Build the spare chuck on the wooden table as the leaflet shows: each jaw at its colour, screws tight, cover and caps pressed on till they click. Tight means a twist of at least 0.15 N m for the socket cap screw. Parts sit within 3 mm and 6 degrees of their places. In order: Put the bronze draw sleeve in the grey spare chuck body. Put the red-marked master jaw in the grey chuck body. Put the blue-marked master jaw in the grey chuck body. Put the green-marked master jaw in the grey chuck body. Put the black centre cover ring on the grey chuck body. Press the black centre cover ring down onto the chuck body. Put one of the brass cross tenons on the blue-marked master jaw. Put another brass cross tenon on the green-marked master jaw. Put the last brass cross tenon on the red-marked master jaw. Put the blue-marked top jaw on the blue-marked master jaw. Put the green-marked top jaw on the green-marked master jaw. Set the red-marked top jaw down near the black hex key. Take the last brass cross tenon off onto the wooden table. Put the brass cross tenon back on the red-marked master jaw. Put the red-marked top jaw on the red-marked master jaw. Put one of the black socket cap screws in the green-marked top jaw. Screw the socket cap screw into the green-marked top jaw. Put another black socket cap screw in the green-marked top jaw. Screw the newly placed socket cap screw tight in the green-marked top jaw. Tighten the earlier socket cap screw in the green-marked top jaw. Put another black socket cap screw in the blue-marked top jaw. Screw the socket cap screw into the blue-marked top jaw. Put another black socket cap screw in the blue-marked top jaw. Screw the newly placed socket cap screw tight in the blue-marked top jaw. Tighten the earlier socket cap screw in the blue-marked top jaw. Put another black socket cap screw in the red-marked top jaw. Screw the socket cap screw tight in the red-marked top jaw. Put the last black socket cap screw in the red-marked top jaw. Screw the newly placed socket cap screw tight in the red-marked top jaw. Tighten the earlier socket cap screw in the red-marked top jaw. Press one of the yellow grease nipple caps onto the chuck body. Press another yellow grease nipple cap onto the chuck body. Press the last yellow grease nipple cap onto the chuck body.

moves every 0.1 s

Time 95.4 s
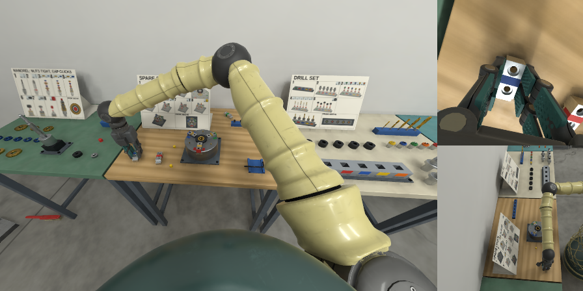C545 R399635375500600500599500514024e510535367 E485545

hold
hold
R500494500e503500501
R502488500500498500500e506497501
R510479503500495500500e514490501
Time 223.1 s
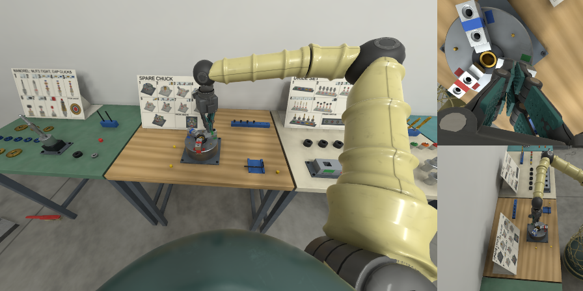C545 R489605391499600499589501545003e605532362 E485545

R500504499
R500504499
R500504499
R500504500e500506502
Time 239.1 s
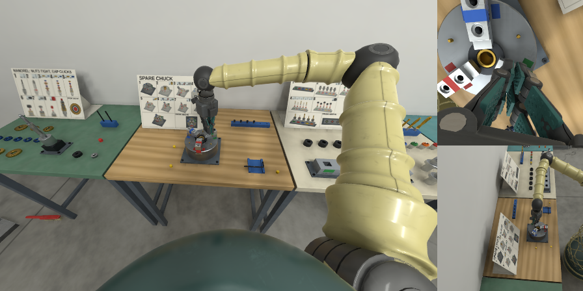C545 R490610390500600500586500550003e605535364 E485545

R499500499500552500500
R500500500500552500500e497489497
R500500500500543500500
R500500500500522500500
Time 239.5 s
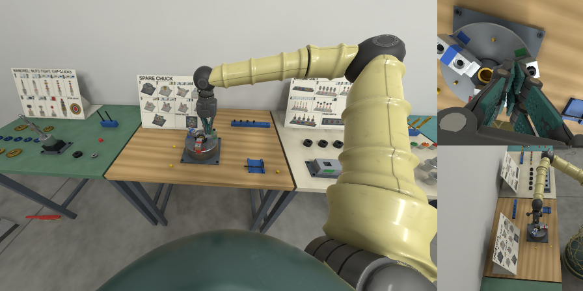C545 R489610390500600500599500485003e603530362 E485545

hold
hold
R500500500500478500510e503507502
R500500499500456500505e503513504
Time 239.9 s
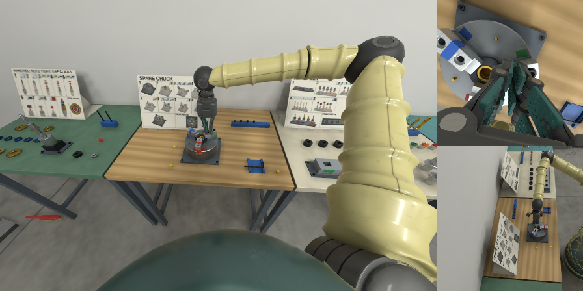C545 R490610390500600500600500507014e604531363 E485545

R500501499500448500500e503513504
R500500500500448500500e502511503
R499499500500448500500e502512503
R499500500500449500489
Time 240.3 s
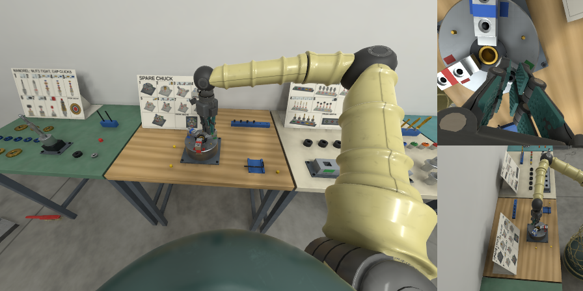C545 R490610390500600499566501575008e605536364 E485545

R500501500500479500500e500505502
R500501500501521500500
R500500499501546500500e497492498
R500500499500552500500
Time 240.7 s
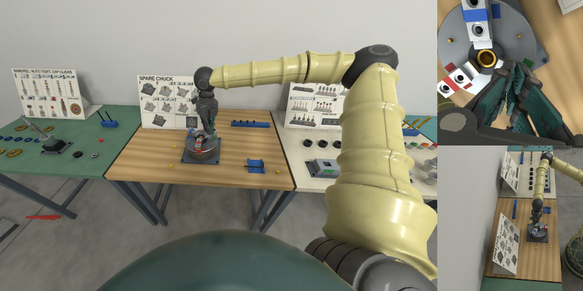C545 R490610390500600500586500550003e605535364 E485545

R500500500499553500500e496489497
R500500500500552500500e496489497
R500500500500532500510
R500500500500491500505
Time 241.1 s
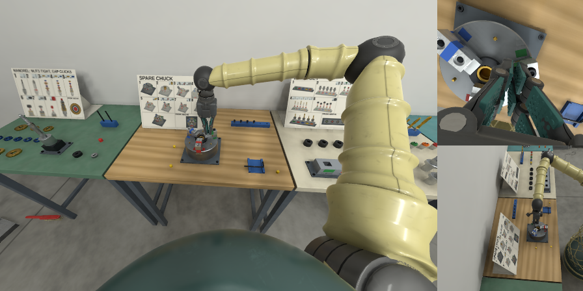C545 R490610390500600500600500498014e604531363 E485545

R500500500500460500500e502510503
R499500499500449500500
R499500500500448500500e502513504
R499500500500447499500
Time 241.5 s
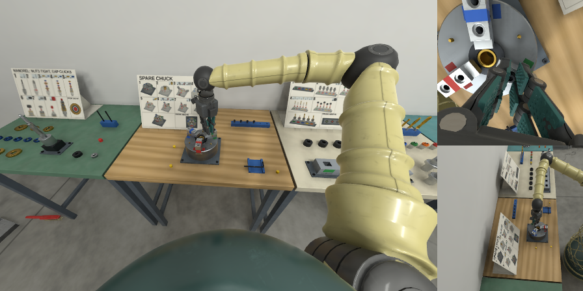C545 R489610390500600500580500559011e605535364 E485545

R500501500500457499489e502510503
R500500499500496500500
R500500500500534500500e500496499
R500500500500550500500
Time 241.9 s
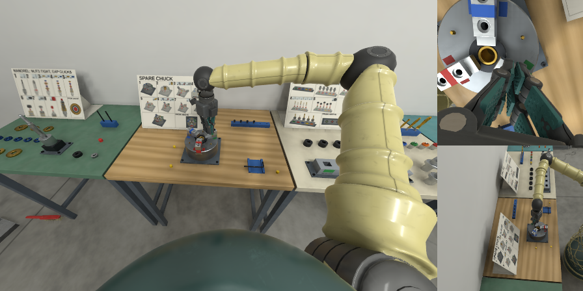C545 R490610390500600500580500560003e605537364 E485545

R499500500500553500500e498488497
R499500499500552500500
R500500499500549500510e498488496
R500500499500517500505
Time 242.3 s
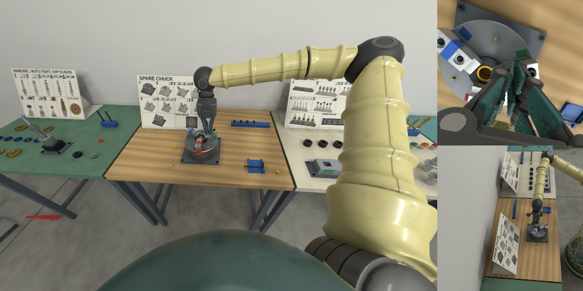C545 R490610390500600500600500494011e604531363 E485545

R500500500500476500500e502508502
R500500501500453500500e503513504
R500500500500448500500e503514504
R499500499500448500500
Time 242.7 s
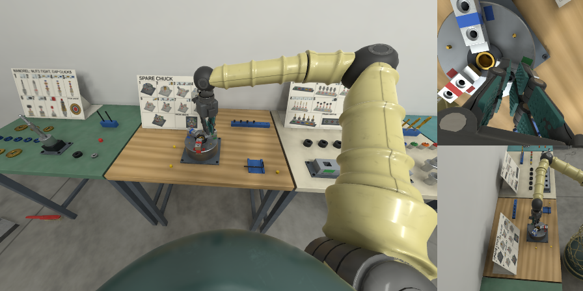C545 R490610390500600500582500558011e605535364 E485545

R499501499500448500500e502511503
R499500500500471500489
R500500500500513500500
R500500500501542500500e497492498
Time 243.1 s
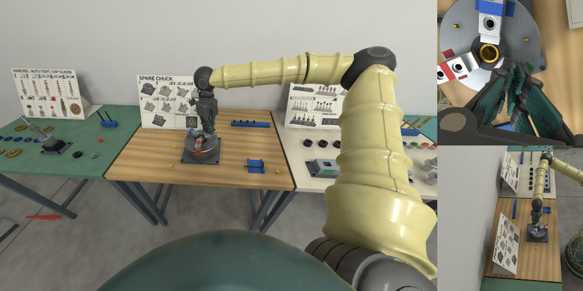C545 R489610390500600500572500570004e605537364 E485545

R499500499500552500500
R500500499500553500500e497489497
R500500500500553500500
R500500500500539500510e498492498
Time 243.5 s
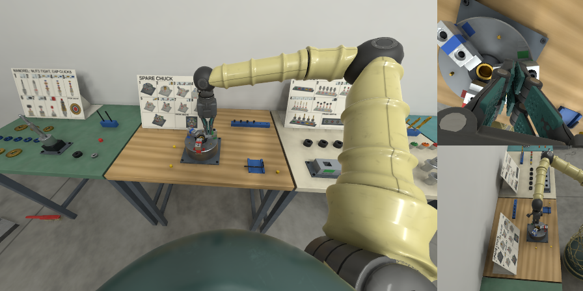C545 R489610390500600500600500507003e604532363 E485545

R500500500500499500505
R500501500500464500500e502510503
R500500500500450500500e502514504
R500500500500447500500
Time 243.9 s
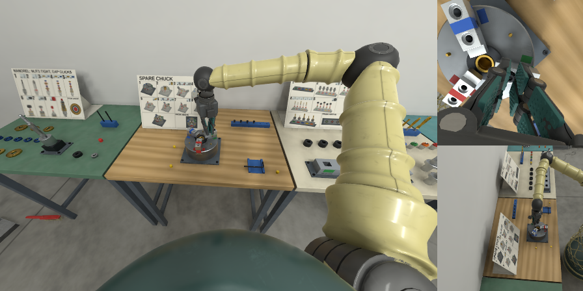C545 R490610390500600500588500548011e604535364 E485545

R499500500500448500500e502511503
R499500499500453500489
R500500499500487500500e500504501
R500500500500528500500
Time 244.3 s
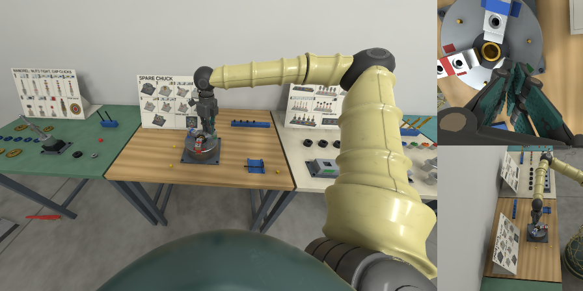C545 R490610390500600500564500577003e605538364 E485545

R500500500500548500500e498491498
R500500499501552500500e498492498
R500500499500552500500
R500500500500552500510e496487496
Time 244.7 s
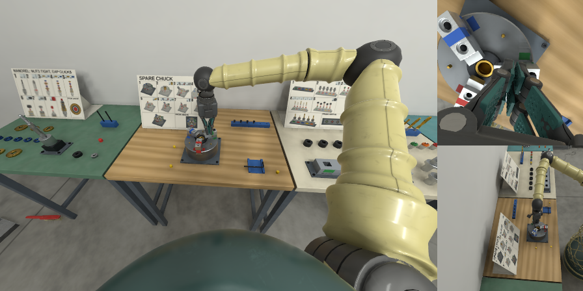C545 R490610390500600500600500510003e604533363 E485545

R499500500500525500505
R500500500500483500500e501506502
R500500500500456500500
R500500500500448500500e502511503
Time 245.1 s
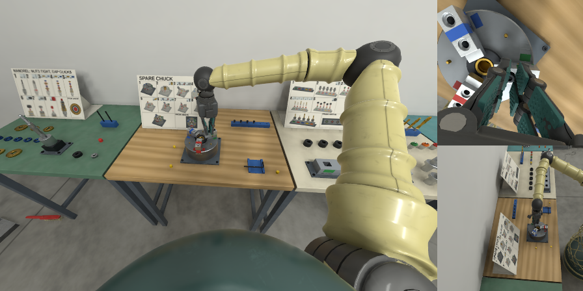C545 R490610390500600500593500537011e604533363 E485545

R499500499500447499500e502513504
R499500500500448499500
R499500500500465500489e502508502
R500500499500505500500
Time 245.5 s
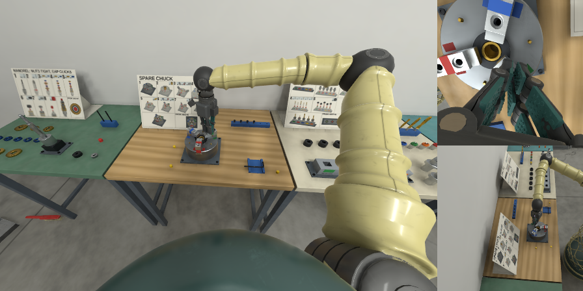C545 R489610390500600500558500582004e605538365 E485545

R500500500500538500500e499493498
R500500500500551500500
R499500500500552500500e498489497
R500500499500552500500e498490497
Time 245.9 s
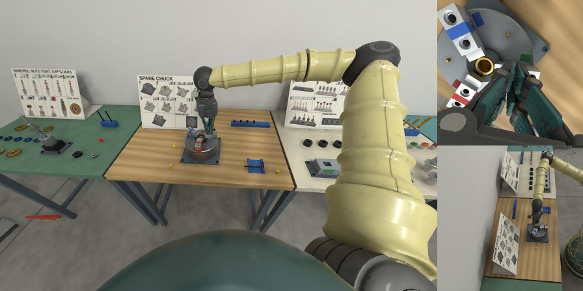C545 R489610390500600500598500521003e604534364 E485545

R500500500501545500510
R500500500500508500505e500499500
R500500500500469500500
R500501500500452500500e503512503
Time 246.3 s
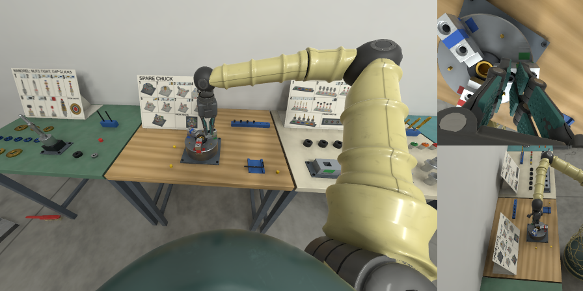C545 R490610390500600500597500526011e604533363 E485545

R500500499500448500500e503515504
R499500500500447500500
R499501500500449500489e501510503
R499501500500479500500
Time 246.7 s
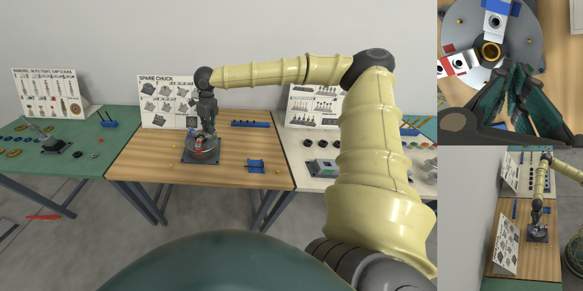C545 R490610390500600500558500581005e605538364 E485545

R500500500500522500500e499497499
R500500500500546500500
R500500500500552500500e497489497
R500500499500552500500e497490498
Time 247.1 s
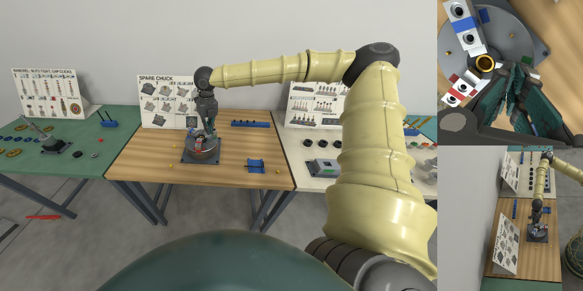C545 R490610390500600500595500532003e605534364 E485545

R500500499500552500500e498489497
R500500500500542500500
R500500500500522500500
hold
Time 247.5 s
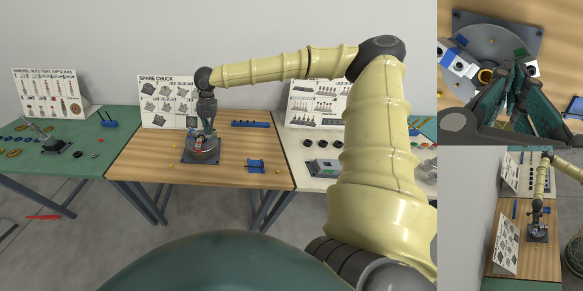C545 R490610390500600500599500484003e604530362 E485545

hold
R500500500500478499510e501508503
R499500500500456499505
R499500500500448500500e503513504
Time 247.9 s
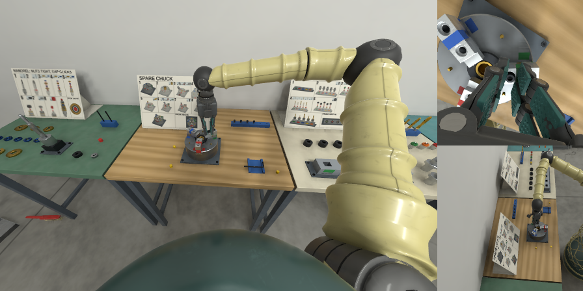C545 R489610390500600500597500526012e604533363 E485545

R500501499500447500500
R500500499500447500500e503513503
R499501500500449500489
R499500500500480500500e501504501
